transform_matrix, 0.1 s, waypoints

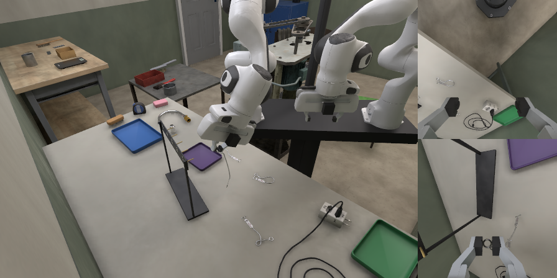R 659 -453 194, 20 -47 -86, -52 69 -50, 13. L 476 -92 208, 0 0 -100, 0 100 0, 80. Camera 1284 -354 696, -79 -16 -59, -15 99 -6
right matrix: -0.829 -0.523 0.198 0.659 -0.549 0.692 -0.468 -0.453 0.107 -0.497 -0.861 0.194; gripper: 0.013
left matrix: -1.000 0.000 -0.001 0.476 0.000 1.000 0.001 -0.092 0.001 0.001 -1.000 0.208; gripper: 0.080

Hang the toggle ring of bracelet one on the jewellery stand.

right matrix: -0.954 0.116 0.275 0.683 -0.040 0.865 -0.501 -0.449 -0.296 -0.489 -0.821 0.224; gripper: 0.009
left matrix: -1.000 0.000 0.000 0.476 0.000 1.000 0.000 -0.092 0.000 0.000 -1.000 0.208
